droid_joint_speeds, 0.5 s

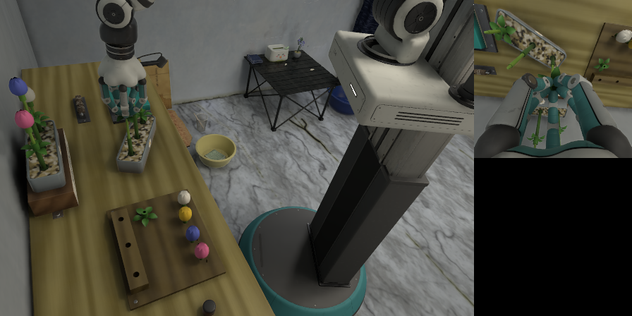R joints -7 52 80 1 46 -62, 699 77 206, 4 1 -100, 37 93 3, 10, tips 0 -14 146, 13 -4 146, 8 10 147, -7 10 147, -11 -4 147. Torso joints 860. Camera 480 760 718, -9 -72 -69, -99 1 12

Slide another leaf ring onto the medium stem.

[0.00, 0.07, -0.02, 0.00, -0.05, 0.00, 1.00, 0.000, 0.000, 0.000, 0.000, 0.000, 0.000, 0.000, 0.000, 0.000, 0.000, 0.000, 0.000, 0.000, 0.000, 0.000, 0.000]
